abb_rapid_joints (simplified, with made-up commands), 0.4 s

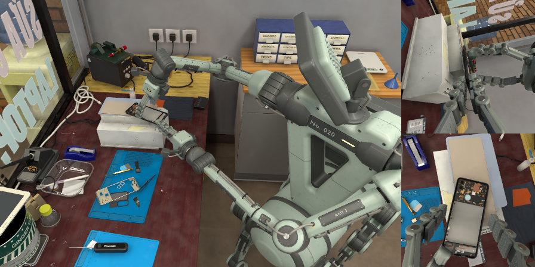R joints -44 62 70 123 -121 111 66, 314 -607 166, 15 -38 -91, -94 -35 0, 80. L joints 50 -22 -89 71 53 -3 87, 317 -521 139, -4 -100 0, 0 0 100, 6. Torso joints 254. Camera 790 231 910, -49 -55 -68, -75 66 0
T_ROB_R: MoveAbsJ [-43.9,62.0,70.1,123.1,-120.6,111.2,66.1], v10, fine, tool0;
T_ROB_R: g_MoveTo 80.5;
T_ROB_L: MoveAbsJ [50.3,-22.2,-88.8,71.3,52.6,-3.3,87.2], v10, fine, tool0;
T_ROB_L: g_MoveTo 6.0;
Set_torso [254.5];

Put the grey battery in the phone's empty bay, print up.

T_ROB_R: MoveAbsJ [-50.2,55.5,84.7,131.4,-110.0,115.1,55.7], v200, fine, tool0;
T_ROB_R: g_MoveTo 74.5;
T_ROB_L: MoveAbsJ [50.3,-22.2,-88.8,71.3,52.6,-3.1,87.2], v10, fine, tool0;
T_ROB_L: g_MoveTo 0.5;
